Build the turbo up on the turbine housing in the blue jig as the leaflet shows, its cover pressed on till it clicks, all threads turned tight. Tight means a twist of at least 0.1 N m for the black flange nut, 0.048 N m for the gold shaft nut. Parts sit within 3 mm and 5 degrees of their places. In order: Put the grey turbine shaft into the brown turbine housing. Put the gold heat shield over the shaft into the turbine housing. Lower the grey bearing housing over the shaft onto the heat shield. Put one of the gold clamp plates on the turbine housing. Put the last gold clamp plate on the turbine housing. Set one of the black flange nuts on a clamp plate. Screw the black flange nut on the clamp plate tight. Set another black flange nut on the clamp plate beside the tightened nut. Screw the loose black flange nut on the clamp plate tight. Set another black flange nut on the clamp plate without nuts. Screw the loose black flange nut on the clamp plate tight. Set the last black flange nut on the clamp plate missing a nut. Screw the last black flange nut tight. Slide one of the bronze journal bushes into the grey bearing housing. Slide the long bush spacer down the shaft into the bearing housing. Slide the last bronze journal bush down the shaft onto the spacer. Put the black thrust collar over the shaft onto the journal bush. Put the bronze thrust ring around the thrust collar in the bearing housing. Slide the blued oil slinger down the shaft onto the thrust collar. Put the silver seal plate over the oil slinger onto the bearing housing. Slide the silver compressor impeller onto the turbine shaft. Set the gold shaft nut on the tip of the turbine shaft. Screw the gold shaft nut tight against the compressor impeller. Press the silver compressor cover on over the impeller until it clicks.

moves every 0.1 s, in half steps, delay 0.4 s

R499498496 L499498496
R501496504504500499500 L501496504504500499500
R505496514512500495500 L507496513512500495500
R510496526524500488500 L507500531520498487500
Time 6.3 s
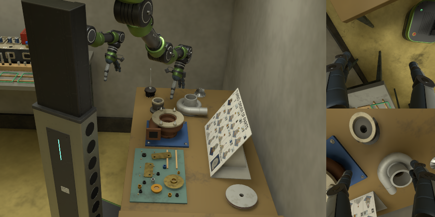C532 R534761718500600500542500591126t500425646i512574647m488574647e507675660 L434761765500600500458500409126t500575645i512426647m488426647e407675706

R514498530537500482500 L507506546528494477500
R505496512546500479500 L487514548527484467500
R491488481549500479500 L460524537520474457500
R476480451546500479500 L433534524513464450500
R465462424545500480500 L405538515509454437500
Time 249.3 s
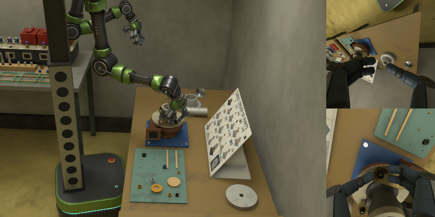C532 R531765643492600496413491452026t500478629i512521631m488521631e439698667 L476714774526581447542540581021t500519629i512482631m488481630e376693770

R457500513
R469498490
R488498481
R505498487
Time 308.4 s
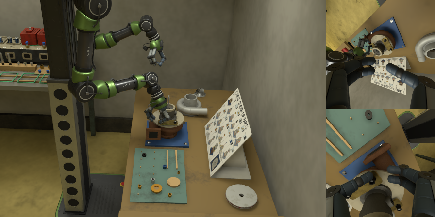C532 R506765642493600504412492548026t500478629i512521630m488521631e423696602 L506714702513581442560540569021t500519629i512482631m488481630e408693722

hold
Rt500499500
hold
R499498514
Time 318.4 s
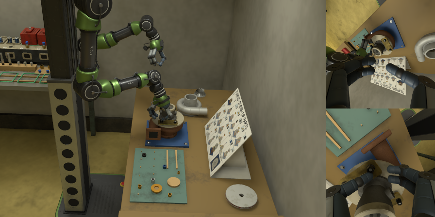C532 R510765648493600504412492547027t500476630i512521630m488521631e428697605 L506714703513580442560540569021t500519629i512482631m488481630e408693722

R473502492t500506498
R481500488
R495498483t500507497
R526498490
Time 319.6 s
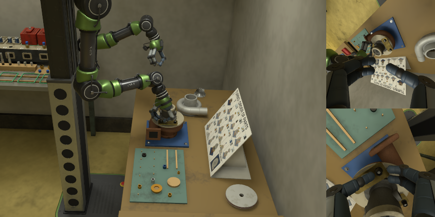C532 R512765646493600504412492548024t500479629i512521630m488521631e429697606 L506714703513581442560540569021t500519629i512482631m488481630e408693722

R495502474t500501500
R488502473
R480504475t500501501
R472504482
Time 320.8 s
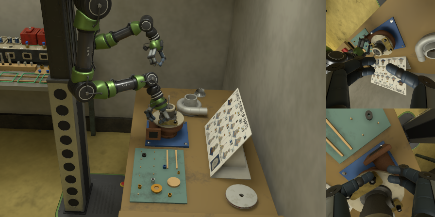C532 R506765642493600504412492548026t500478630i512521630m488521631e423696602 L506714702513581442560540569021t500519629i512482631m488481630e408693722

R471500516
R481498491
R492498483
R498500477
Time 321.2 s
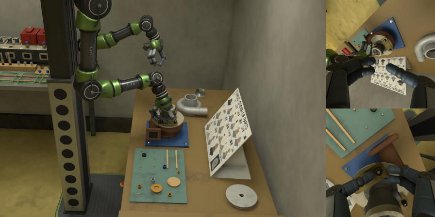C532 R512765646493600504412492548025t500479630i512521630m488521631e429697606 L506714703513581442560540569021t500519629i512482631m488481630e408693722

R495500472
R487500468t500500499
R480502472
R472502482t500503499
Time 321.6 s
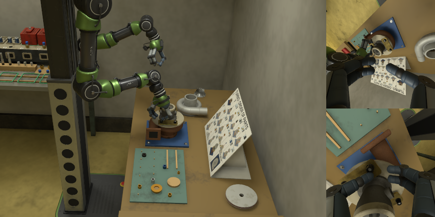C532 R510765649493600504412492547026t500478630i512521630m488521631e428697605 L506714703513580442560540569021t500519629i512482631m488481630e408693722

R474502489
R481500488t500506498
R495500483
R527500491t500504498
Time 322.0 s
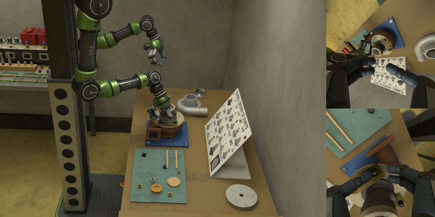C532 R509765645493600504412492547029t500474630i512521630m488521631e426697604 L506715703513580442560540569021t500519629i512482631m488481630e408693722

R551500507t500501500
R541498538t500499501
R511498556t500498501
R482498542
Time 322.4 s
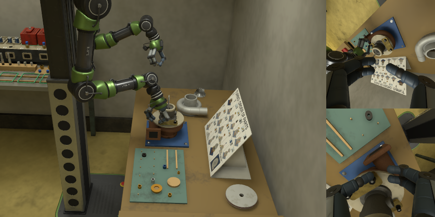C532 R506765642493600504412492548025t500479629i512521630m488521631e423696602 L506714703513581442560540569021t500519629i512482631m488481630e408693722

R470500514
R478500491
R492500483
R498500477
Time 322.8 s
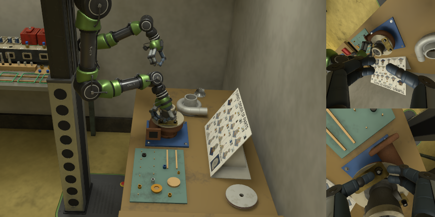C532 R512765647493600504412492548025t500479629i512521630m488521631e429697606 L506714703513581442560540569021t500519629i512482631m488481630e408693722

R495502474
R488502473
R480504475
R474506481
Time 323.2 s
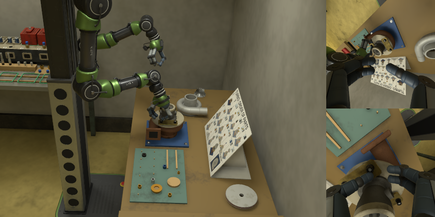C532 R510765648493600504412492547026t500477629i512521630m488521631e428697605 L506714703513580442560540569021t500519629i512482631m488481630e408693722

R472506488t500502501
R481506488
R493504484
R522500491
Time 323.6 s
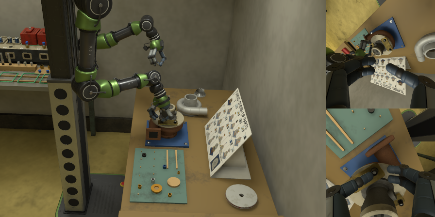C532 R510764645493600503412492547027t500477629i512521630m488521631e426697604 L506715703513580442560540569021t500519629i512482631m488481630e408693722

R541498503
R538498508t500499500
R521500505
hold
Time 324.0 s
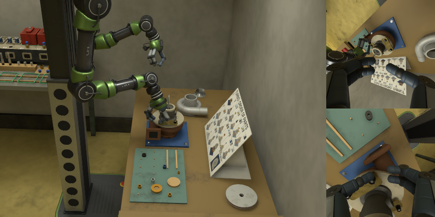C532 R506765642493600504412492548025t500478630i512521630m488521631e423696602 L506714703513581442560540569021t500519629i512482631m488481630e408693722

hold
hold
R499498501500492500500t500504500i500496500m500496500
R499500501500482500500t500503499i500499500m500498500
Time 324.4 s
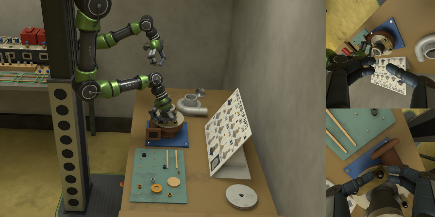C532 R512765643492600504412492548026t500478630i512521630m488521631e427697605 L506714703513580442560540569021t500519629i512482631m488481630e408693722

R501500501500466500500t500503500i500497500m500497500
R501500501500452500500t500502499m500498499
R501500501501442499500
R500500503501436499500
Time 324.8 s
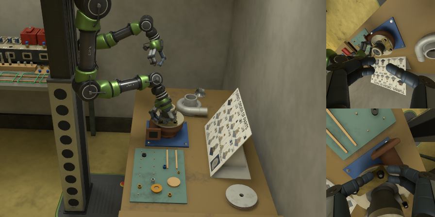C532 R512765643493600503412492547025t500478630i512520630m488521631e427697605 L506714703513581442560540569021t500519629i512482631m488481630e408693722

R501502501501438499500t500500501m500499500
R501502501500444500500
R500504500500458500500
R500504500500472500500
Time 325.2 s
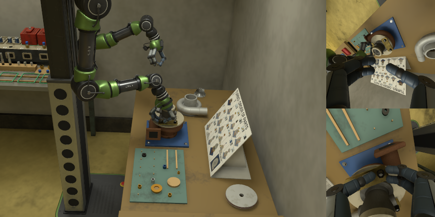C532 R512765643492600501403491523019t500482629i512518630m488518630e425697605 L506714703513580442560540569021t500519629i512482631m488481630e408693722

hold
hold
R497502500t500499500
hold
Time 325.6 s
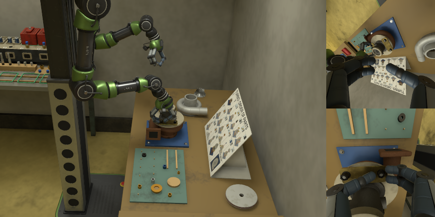C532 R513766643492600499401492490018t500482630i512517630m488517630e423696605 L506714703513581442560540569021t500519629i512482631m488481630e408693722

hold
Rt500504500i500495500m500496500
hold
Ri500495500m500496500
Rt500504501i500495500m500496500
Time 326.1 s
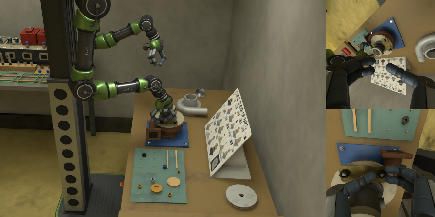C532 R513766643492600499402492484018t500482629i512517630m488517630e423696605 L506714703513581442560540569021t500519629i512482631m488481630e408693722

Rt500504501i500495500m500496500
Rt500502500i500495500m500496500
Rt500498500i500495500m500495500
Ri500495500m500501500
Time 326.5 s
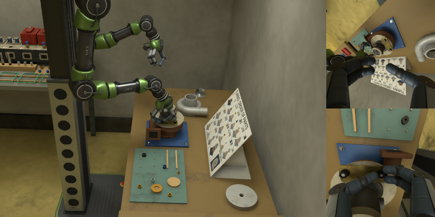C532 R513766643492600499402492484009t500486629i512513630m488513630e423696605 L506714703513581442560540569021t500519629i512482631m488481630e408693722

Rt500502499i500500499m500500499
Rt500505498i500500498m500499498
Rt500507497i500500498m500497498
Rt500505498i500499499m500498499
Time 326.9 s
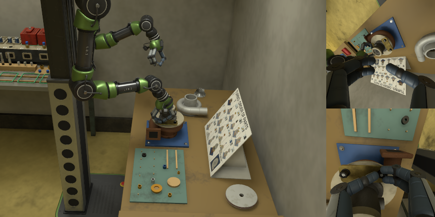C532 R513766643492600499402492484004t500487629i512507631m488509631e423696605 L506714703513580442560540569021t500519629i512482631m488481630e408693722

Rm500497499
Rt500504498i500498499
hold
Rm500496498
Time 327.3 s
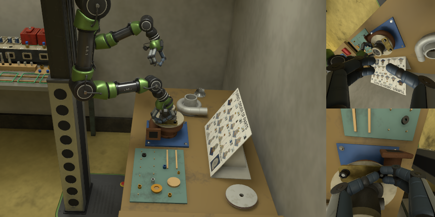C532 R513766643492600499402492484003t500489628i512507630m488510630e423696605 L506714703513581442560540569021t500519629i512482631m488481630e408693722

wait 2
Rt500508496i500495498m500494497
R497500500500502500500t500512493i500492496m500491495
R497500500500512500500
R497498500500524500500m500490495
R496498498500532500500
R496498498501536499500m500489494
R496500498500536497500
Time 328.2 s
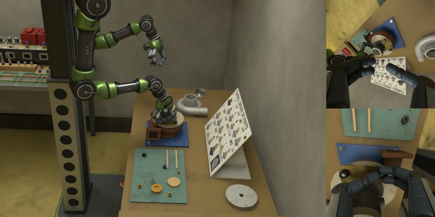C532 R513766643491600499402491485001t500490628i512506629m488510630e423696605 L506714703513581442560540569021t500519629i512482631m488481630e408693722

R497500500499538499500
R497498500499538499500
R496498498500538500500
R496498498500538500500
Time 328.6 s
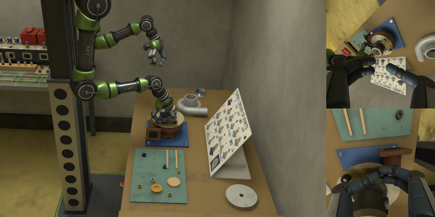C532 R513766643491600501400491502000t500490628i512505629m488510630e424697605 L506714703513581442560540569021t500519629i512482631m488481630e408693722

R496498498500536500500
R496498498499536499500
R496498498499538499500
R496498498499538499500
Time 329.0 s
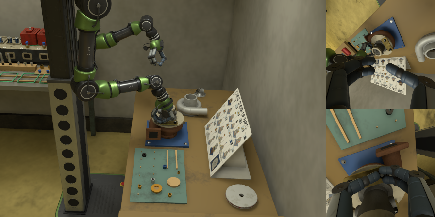C532 R513766643492600502403491524000t500490628i512505629m488510630e425697605 L506714703513581442560540569021t500519629i512482631m488481630e408693722

R496500498500536500500
R496500498500526500500
Ri500496498m500487492
hold
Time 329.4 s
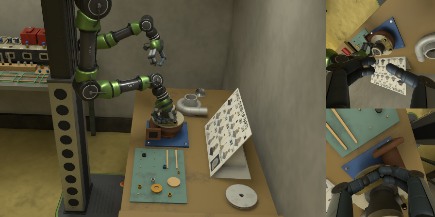C532 R513766643492600504411492544000t500490628i512505629m488510631e427697605 L506714703513581442560540569021t500519629i512482631m488481630e408693722

Ri500499500m500487491
hold
R497500500t500509495m500489493
R497492500t500503498m500496498
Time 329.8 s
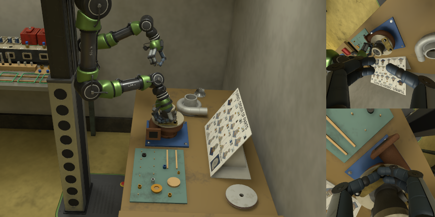C532 R513766643493600505417491556000t500490628i512503627m488511631e429697606 L506714703513581442560540569021t500519629i512482631m488481630e408693722

R496486501t500499500i500501500m500501500
R496480501t500498500i500502500m500502500
R494482500t500496500i500504500m500504500
R499486499t500495500i500506500m500505500
Rt500493501i500512502m500506500
Ri500511502m500504499
Ri500509502
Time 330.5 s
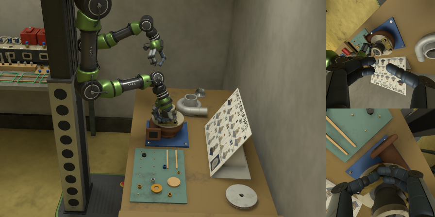C532 R513764643493600505418491556001t500489628i512503628m488511631e429697606 L506714703513581442560540569021t500519629i512482631m488481630e408693722

hold
Ri500502501
Ri500501501
hold
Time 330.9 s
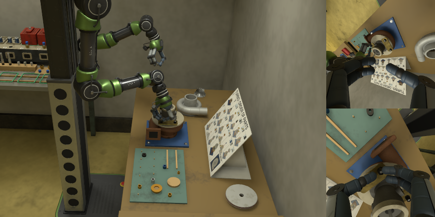C532 R513763643493600505418492556015t500483629i512513629m488517631e428697606 L506714703513580442560540569021t500519629i512482631m488481630e408693722

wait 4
R497498500
R499490501500496500500
R499482499500494500500
R505474485503502500500
R513476464506518503500
R521496431510550505500
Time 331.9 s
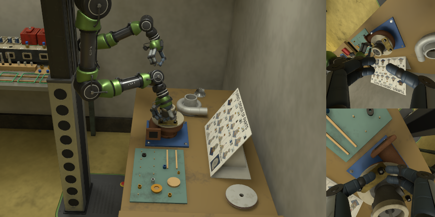C532 R513763643493600505418492556019t500482629i512518631m488518631e428697606 L506714703513581442560540569021t500519629i512482631m488481630e408693722

R528518403511578506500
R527536382511600506500
R523540372508608506500
R513542367507610504500
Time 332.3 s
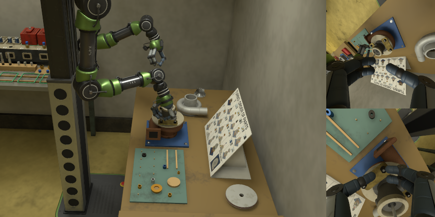C532 R514759640492599507420490559019t500482629i512518631m488518631e428697606 L506714703513580442560540569021t500519629i512482631m488481630e408693722

R505540367506610503500
R492538365503608503500
R484536365501604504500
R472534367498602504500
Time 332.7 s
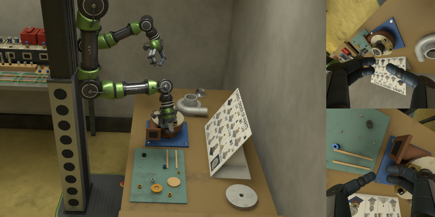C532 R519764620496598518466482592019t500481629i512518631m488518631e430698610 L506714703513580442560540569021t500519629i512482631m488481630e408693722

R462534371497600506500
R451532374496600507500
R441532378494598508500
R429528383493596510500
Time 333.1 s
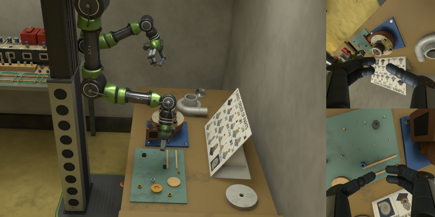C532 R518771597506598521528478594019t500481629i512518631m488518631e434698613 L506714703513580442560540569021t500519629i512482631m488481630e408693722

R422526390491592511500
R413524401491588511500
R413522412492582512500
R426518432494566511500
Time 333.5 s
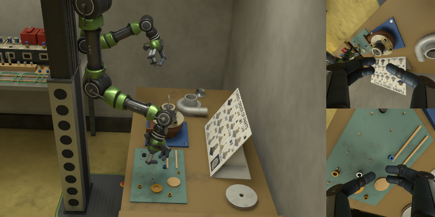C532 R510777575513598514576481562019t500481629i512518631m488518631e438698612 L506714703513580442560540569021t500519629i512482631m488481630e408693722

R445512453495548510500
R470506476497526506500
R486502491497512503500
R496500498
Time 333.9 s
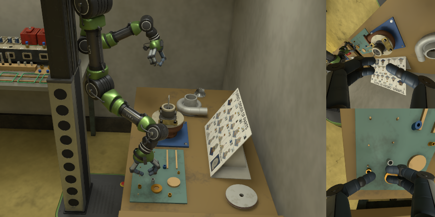C532 R495781558511599503598488516019t500481629i512518631m488518631e441698610 L506714703513581442560540569021t500519629i512482631m488481630e408693722

hold
hold
hold
hold
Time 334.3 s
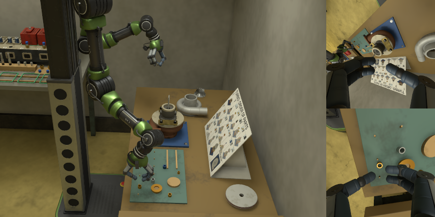C532 R490782553508600500600492500019t500481629i512518631m488518631e442698609 L506714703513581442560540569021t500519629i512482631m488481630e408693722

hold
R500500503
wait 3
R497506500t500498500i500501500m500501500
R497518500
R499534499
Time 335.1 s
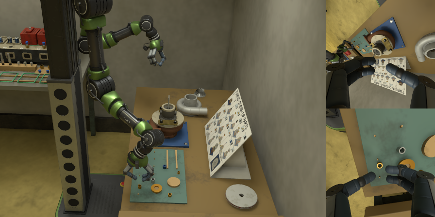C532 R490783554508600500600492500019t500481629i512518631m488518631e443698609 L506714703513581442560540569021t500519629i512482631m488481630e408693722

R499546499501500499500i500501500
R497548500
R497544500
R499532501
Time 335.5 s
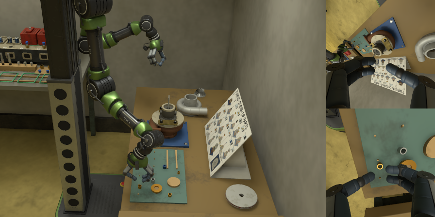C532 R490784554508600500600492500021t500480629i512518631m488519631e443698608 L506714703513581442560540569021t500519629i512482631m488481630e408693722

R499522501
hold
hold
Rt500500501
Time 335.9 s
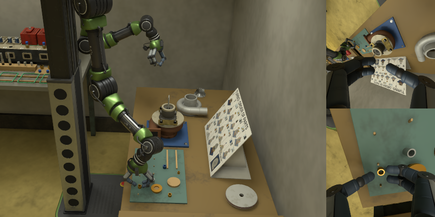C532 R490793553508600501600492500022t500480629i512519631m488519631e445698606 L506714703513581442560540569021t500519629i512482631m488481630e408693722

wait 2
Rt500505501i500495500m500495500
Rt500505500
Rt500505500i500495500m500495500
Rt500505500i500495500m500495500
Rt500505500i500495500m500495500
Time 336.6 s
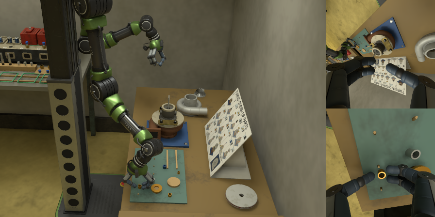C532 R490794553508600501600492500022t500480629i512519631m488519631e446697605 L506714703513581442560540569021t500519629i512482631m488481630e408693722

Rt500505500i500495500m500495500
Rt500500499i500499499m500499499
Rt500502498i500498498m500499498
Rt500503497i500497497m500498497
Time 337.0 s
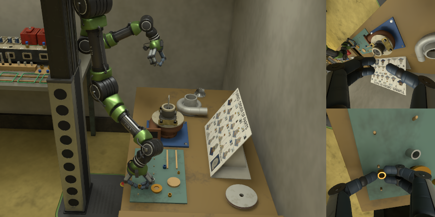C532 R490795553508600501600492500011t500486629i512514631m488514631e447697605 L506714703513581442560540569021t500519629i512482631m488481630e408693722

Ri500497498m500498499
Rm500497499
Rt500503499
hold
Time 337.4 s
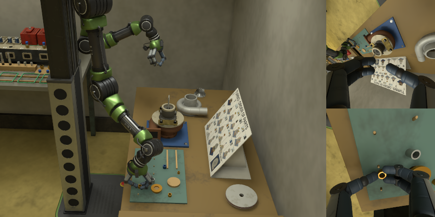C532 R490795553509600501600491500007t500487629i512512631m488512630e447697605 L506714703513581442560540569021t500519629i512482631m488481630e408693722

R499500501
hold
hold
hold
